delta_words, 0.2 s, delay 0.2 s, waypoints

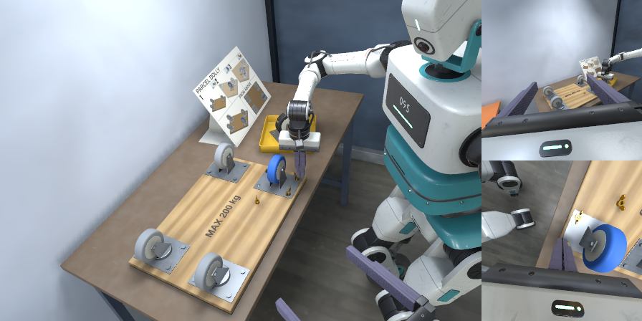R 85 852 911, -1 100 1, -96 -1 27, 2. L 48 492 286, -54 7 84, 84 -3 55, 128. Base. Camera 919, -10 64 76, 99 15 0

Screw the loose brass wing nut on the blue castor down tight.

R left 11 down 2 away 14 ccw 36 tipright 1 open 19 L right 1 near 1 B500500500
